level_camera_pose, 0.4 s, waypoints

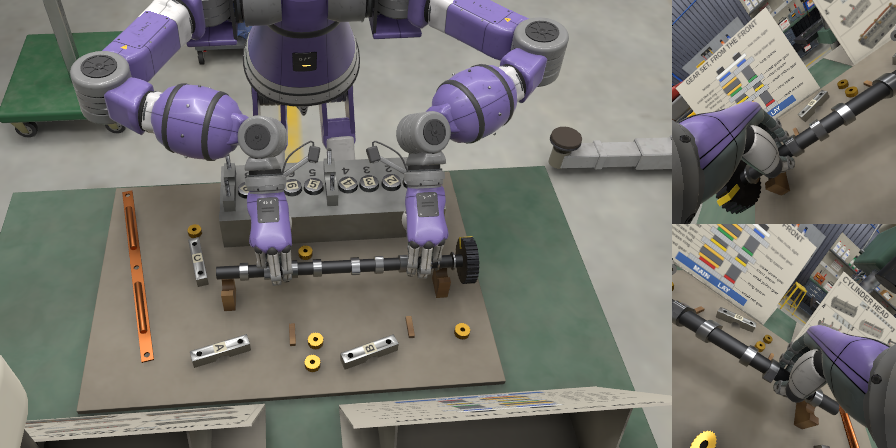R -82 910 682, 1 99 -12, 8 -12 -99, 15, tips 15 33 124, 23 63 125, 7 63 124, -10 41 58. L 144 916 700, 1 99 -11, -8 11 99, 13, tips 15 -33 124, 24 -60 126, 7 -61 125, -10 -40 60. Base. Camera 1001, 1 76 65, 100 -1 0
R479728420501599488508488401015t500500500i500500500m500500500r500500500 L536729425501599489492511599013t500500500i500500500m500500500r500500500 B500500500

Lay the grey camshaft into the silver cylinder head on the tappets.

R479712435500600500509500400000t503522491i498487495m499491496r500501499 L536713440500600499493501600000t503469486i498517494m499514493r500499497 B499500500
